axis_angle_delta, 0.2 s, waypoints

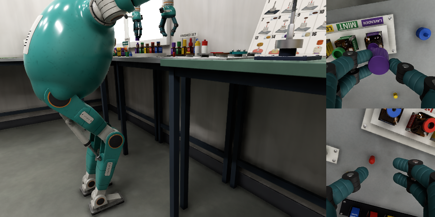R 481 -117 996, 0 1 -100, -39 92 1, 33, tips 0 -25 146, 12 24 147, -12 25 147. L 406 135 999, 0 1 -100, 20 98 1, 19, tips 0 18 145, 12 -19 146, -12 -18 146. Base. Camera -270 -1100 883, 56 78 -28, 81 -58 -2

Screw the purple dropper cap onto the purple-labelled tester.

right position: 1.6 -4.7 0.0; rotation: -0.06 -0.02 1.00 9.3; thumb: 0.0 0.0 0.0; index: 0.0 0.0 0.0; middle: 0.0 -0.1 0.0
left position: -0.4 -1.0 -0.2; rotation: -0.10 -0.02 0.99 3.9; gripper: 0.5; thumb: 0.0 -1.2 -0.4; index: 0.0 1.0 -0.3; middle: 0.0 1.0 -0.4
